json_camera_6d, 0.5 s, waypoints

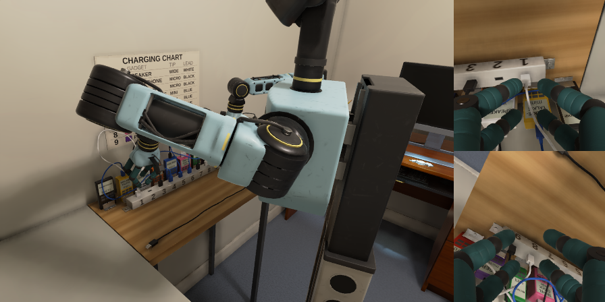R 11 -33 1113, -14 89 43, -10 42 -90, 27, tips 19 -22 131, 19 22 131, -19 18 131, -19 -18 131. L -274 87 887, -32 76 56, -71 19 -67, 14, tips 19 16 131, 19 -15 131, -19 -16 130, -19 16 130. Base. Camera 579, 5 -91 -42
{"right": {"position": [0.011, -0.033, 1.113], "rotation": [0.985, 0.170, -0.035, -0.104, 0.418, -0.903], "gripper": 0.027, "thumb": [0.019, -0.022, 0.131], "index": [0.019, 0.022, 0.131], "middle": [-0.019, 0.018, 0.131], "ring": [-0.019, -0.018, 0.131]}, "left": {"position": [-0.274, 0.087, 0.887], "rotation": [0.621, 0.619, -0.482, -0.715, 0.193, -0.672], "gripper": 0.014, "thumb": [0.019, 0.016, 0.131], "index": [0.019, -0.015, 0.131], "middle": [-0.019, -0.016, 0.130], "ring": [-0.019, 0.016, 0.130]}, "base": [0.000, 0.000, 0.000]}

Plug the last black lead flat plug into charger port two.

{"right": {"position": [0.011, -0.033, 1.113], "rotation": [0.984, 0.174, -0.039, -0.109, 0.415, -0.903], "gripper": 0.027, "thumb": [0.019, -0.022, 0.131], "index": [0.019, 0.022, 0.131], "middle": [-0.019, 0.019, 0.131], "ring": [-0.019, -0.018, 0.132]}, "left": {"position": [-0.256, 0.068, 0.840], "rotation": [0.446, 0.432, -0.784, -0.849, -0.073, -0.524], "gripper": 0.017, "thumb": [0.019, 0.016, 0.131], "index": [0.019, -0.017, 0.132], "middle": [-0.019, -0.017, 0.131], "ring": [-0.019, 0.017, 0.131]}, "base": [0.000, 0.000, 0.000]}
